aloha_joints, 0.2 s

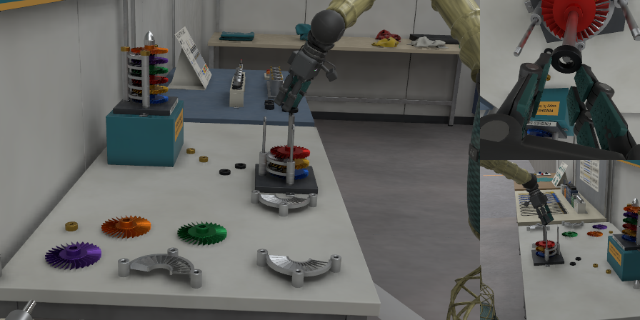R joints 156 48 29 132 -91 -65 95, 621 -303 234, 40 -21 -89, 46 89 -1, 31. Torso joints 565. Base. Camera 637 1351 579, 6 -95 -30, -100 -8 3
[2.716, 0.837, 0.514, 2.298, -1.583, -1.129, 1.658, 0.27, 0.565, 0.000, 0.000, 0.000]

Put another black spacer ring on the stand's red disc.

[2.671, 0.839, 0.503, 2.313, -1.647, -1.106, 1.706, 0.00, 0.566, 0.000, 0.000, 0.000]
